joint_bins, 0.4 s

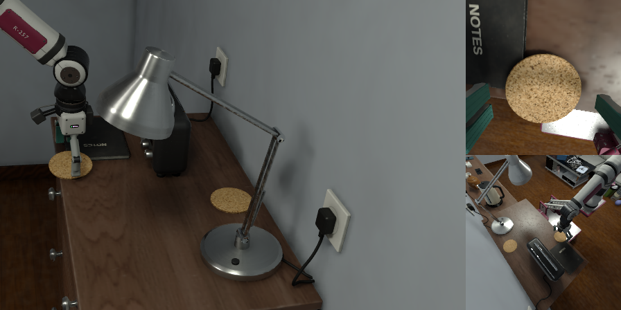R joints 73 34 -15 100 21 49 -15, 343 -525 32, 12 0 -99, -99 -9 -12, 120. Torso joints 429. Camera -944 -409 806, 81 -33 -49, -30 -94 13

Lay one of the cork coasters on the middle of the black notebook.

127 134 128 128 129 122 129 254 128
